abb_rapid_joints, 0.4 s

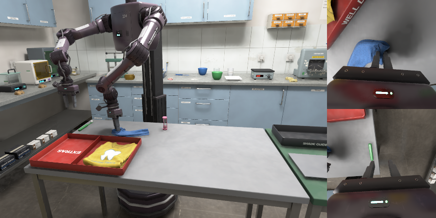R joints 72 30 -101 84 -68 -14 113, 469 -132 152, 0 0 -100, 51 -86 0, 40. L joints 53 19 -110 81 -64 -38 144, 332 122 19, 5 23 -97, -18 -95 -24, 10. Torso joints 930. Base. Camera 975 1063 509, -71 -63 -32, -66 75 -2
T_ROB_R: MoveAbsJ [72.0,30.0,-101.3,84.5,-68.0,-13.6,112.6], vmax, fine, tool0;
T_ROB_R: g_MoveTo 40.0;
T_ROB_L: MoveAbsJ [53.2,19.1,-110.3,81.1,-63.9,-38.2,144.4], vmax, fine, tool0;
T_ROB_L: g_MoveTo 10.1;
Set_torso [930.3];
Set_base [0.0,0.0,0.0];

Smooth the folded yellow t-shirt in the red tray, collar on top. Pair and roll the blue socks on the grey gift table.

T_ROB_L: MoveAbsJ [52.7,16.9,-110.2,78.8,-67.4,-39.5,146.7], vmax, fine, tool0;
T_ROB_L: g_MoveTo 8.4;
Set_base [0.0,-0.1,0.0];
